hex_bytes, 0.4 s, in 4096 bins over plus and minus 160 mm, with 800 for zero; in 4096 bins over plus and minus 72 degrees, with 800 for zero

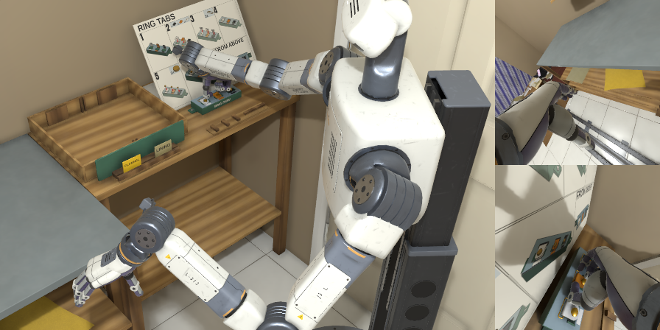R -88 1175 1850, 0 100 0, 71 0 70, 13, tips 17 27 106, 18 66 107, 7 44 70, -10 40 62, -21 39 56. L -273 1067 904, 0 100 0, 100 0 5, 96, tips 15 12 123, 21 -106 124, 4 -106 125, -13 -107 122, -28 -104 102. Camera 1978, 1 62 78, 100 -2 0

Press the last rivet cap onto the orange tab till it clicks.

8027E37F07FF802866FFF8008008008008008008008017D78017FF7E37F88117DE801800800800800800000800800800800800800800800800800800800800800800
